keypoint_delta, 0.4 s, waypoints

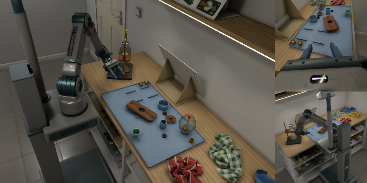R -73 902 1291, 65 51 -57, -66 0 -75, 62. Base. Camera 1024, 4 63 78, 100 -7 0

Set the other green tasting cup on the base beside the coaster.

R597496384468520462442520491 B500500500
